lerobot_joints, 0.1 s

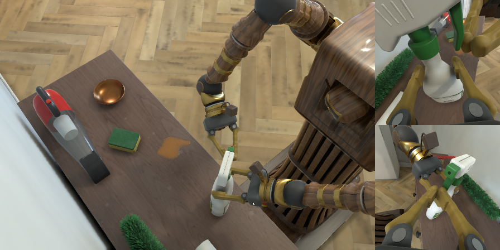R joints 140 -4 -12 117 99 -73 26, 481 -109 1004, 35 86 -38, 92 -38 0, 0. L joints 119 7 36 103 138 -31 -14, 535 -84 954, 50 -80 -35, -85 -53 1, 62. Torso joints 351. Camera 831 174 1919, -30 -41 -86, -78 63 -3
{"right_j1.pos": 139.9, "right_j2.pos": -3.6, "right_j3.pos": -11.8, "right_j4.pos": 117.4, "right_j5.pos": 99.1, "right_j6.pos": -73.1, "right_j7.pos": 25.8, "right_grip.pos": 0, "left_j1.pos": 118.6, "left_j2.pos": 7.1, "left_j3.pos": 36.2, "left_j4.pos": 103.4, "left_j5.pos": 138.2, "left_j6.pos": -31.3, "left_j7.pos": -13.8, "left_grip.pos": 62, "t1.pos": 350.8}

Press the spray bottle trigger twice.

{"right_j1.pos": 138.9, "right_j2.pos": -4.5, "right_j3.pos": -10.7, "right_j4.pos": 114.6, "right_j5.pos": 100.2, "right_j6.pos": -72.3, "right_j7.pos": 27.6, "right_grip.pos": 0, "left_j1.pos": 118.6, "left_j2.pos": 6.9, "left_j3.pos": 36.1, "left_j4.pos": 103.6, "left_j5.pos": 138.4, "left_j6.pos": -31.7, "left_j7.pos": -14.1, "left_grip.pos": 46, "t1.pos": 350.9}
